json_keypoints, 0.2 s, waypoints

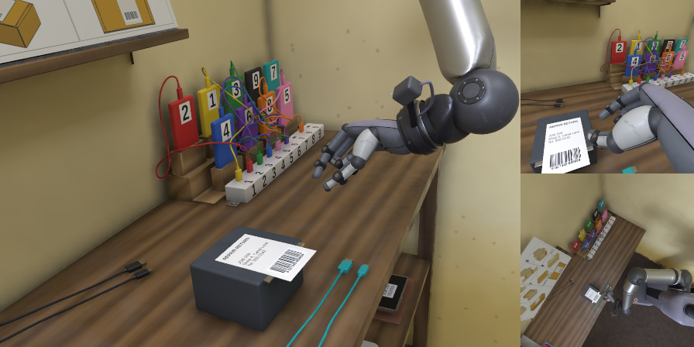R 509 40 178, 71 24 -67, 40 -91 9, 11, tips 13 23 105, 13 55 105, 5 37 62, -9 33 55. Base. Camera 524 609 419, 11 -92 -38, -99 -9 -8
{"arm": {"points": [424.3, 11.5, 258.1, 502.9, 53.9, 176.5, 515.0, 25.9, 179.4], "thumb": [12.9, 22.7, 104.8], "index": [13.1, 55.2, 105.4], "middle": [5.1, 36.6, 62.1], "ring": [-8.8, 33.4, 55.3]}, "base": [0.0, 0.0, 0.000]}

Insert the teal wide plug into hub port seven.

{"arm": {"points": [437.5, 0.9, 255.6, 497.3, 44.0, 159.6, 512.6, 17.1, 162.0], "thumb": [13.0, 22.4, 104.9], "index": [12.9, 55.5, 105.4], "middle": [5.1, 36.5, 61.8], "ring": [-8.9, 33.4, 55.4]}}
